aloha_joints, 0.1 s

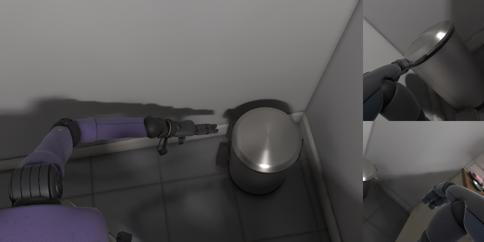R joints 133 4 -73 116 77 -112 106, 493 36 838, 0 0 -100, 100 0 0, 83, tips 17 -11 104, 26 92 107, 7 92 107. L joints 21 46 -13 71 51 -12 -1, 581 513 342, 23 1 -97, -97 -9 -23, 83, tips 17 11 104, 26 -130 85, 7 -130 85. Torso joints 22. Camera 546 -41 1800, 0 40 -92, 99 -15 -6
[0.370, 0.803, -0.229, 1.248, 0.887, -0.204, -0.012, 1.00, 0.017, 0.011, 0.104, 0.026, -0.130, 0.085, 0.007, -0.130, 0.085, 2.322, 0.067, -1.274, 2.017, 1.339, -1.961, 1.850, 1.00, 0.017, -0.011, 0.104, 0.026, 0.092, 0.107, 0.007, 0.092, 0.107, 0.022]

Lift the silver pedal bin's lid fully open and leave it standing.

[0.522, 0.820, -0.461, 1.079, 1.041, -0.086, -0.072, 1.00, 0.017, 0.011, 0.104, 0.026, -0.129, 0.084, 0.007, -0.129, 0.084, 2.322, 0.067, -1.274, 2.017, 1.340, -1.961, 1.850, 1.00, 0.017, -0.011, 0.104, 0.026, 0.092, 0.107, 0.007, 0.092, 0.107, 0.022]
